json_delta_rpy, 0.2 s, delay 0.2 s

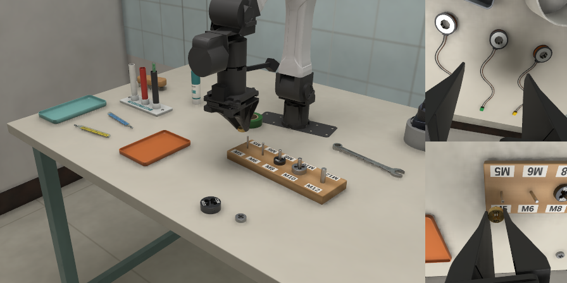R 278 -330 76, 2 1 -100, 4 100 1, 19. L 397 294 115, -1 3 -100, 2 100 3, 75. Camera 1066 113 491, -75 -49 -45, -54 84 -2

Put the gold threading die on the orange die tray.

{"right": {"position": {"x": 10.9, "y": -40.9, "z": -2.2}, "rotation": {"roll": 0.3, "pitch": 1.0, "yaw": 3.6}, "grip": 0.19}}
